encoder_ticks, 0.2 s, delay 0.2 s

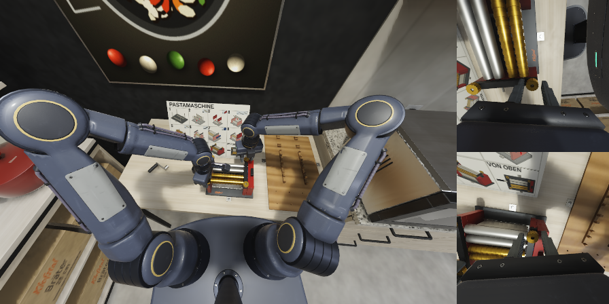R joints 17 44 44 108 -57 63 53, 431 -115 978, 0 0 -100, 11 -99 0, 35. L joints -7 33 25 125 -45 46 -41, 328 71 977, 0 0 -100, -95 32 0, 35. Torso joints 592. Base. Head -3 55. Camera 45 -5 1595, 57 -3 -82, -6 -100 0
2245,2550,2551,3275,1400,2759,2646,35,1969,2420,2334,3469,1531,2568,1587,35,592,0,0,2048,2009,2673

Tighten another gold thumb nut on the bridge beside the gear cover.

2308,2600,2648,3278,1332,2818,2096,35,1876,2402,2222,3467,1601,2531,2087,35,593,0,0,2048,2010,2673
